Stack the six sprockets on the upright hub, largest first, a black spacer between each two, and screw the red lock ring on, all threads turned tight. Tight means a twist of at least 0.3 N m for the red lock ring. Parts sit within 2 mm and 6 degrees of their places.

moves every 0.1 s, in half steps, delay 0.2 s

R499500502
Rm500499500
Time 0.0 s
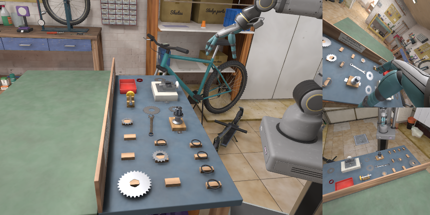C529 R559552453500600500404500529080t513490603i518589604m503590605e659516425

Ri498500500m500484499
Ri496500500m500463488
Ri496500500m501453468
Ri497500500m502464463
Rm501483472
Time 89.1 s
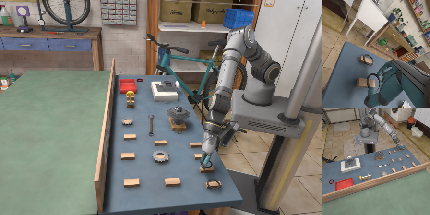C529 R546632398500600500454500411022t514516591i514563591m506537554e583538482

R464438635500510500500
R462446641500510500500
R461454643501510498500
R460460647501510498500
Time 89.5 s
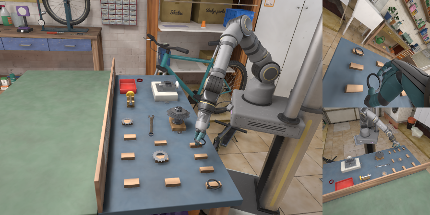C529 R541622417499600500450499414022t514515591i514563591m506537554e586531500

R460464649501510498500e528506623
R459470651500510500500
R459478651500510500500
R458486646500510500500
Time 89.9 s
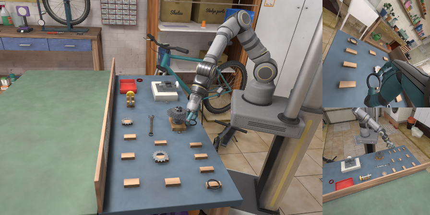C529 R535616439500600500445500416022t514515591i514563591m506537554e590531519

R461496637500508500500
R470510606500506500500t499509498m500501499
R480522573
R490522541
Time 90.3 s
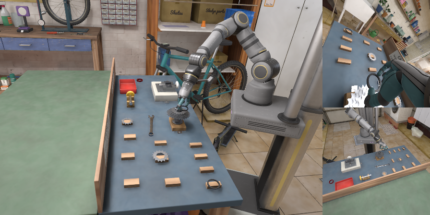C529 R529614461500600500441499419022t514515591i514563591m506537554e595535533

hold
hold
hold
hold
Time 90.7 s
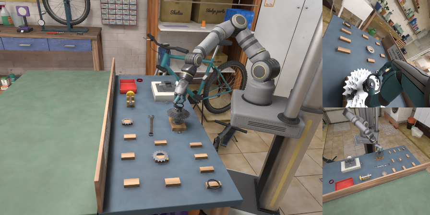C529 R527616467500600500440499420022t513515591i514563591m506538553e595537536

R499506502499500498500
R499512502
R499518502497500495500
R500520500
R500520500
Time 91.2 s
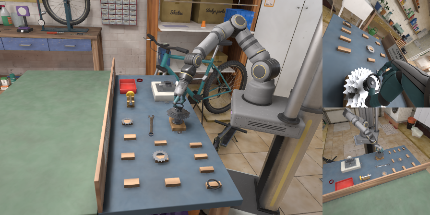C529 R527618468500600499440500420022t513515591i514563591m506538553e594538536

R500520500
R499518502
R500516500
R500510500
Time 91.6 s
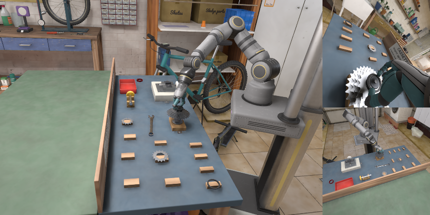C529 R527621467502600499440500420022t513515591i514563591m506538553e592539536

hold
hold
hold
R501500502
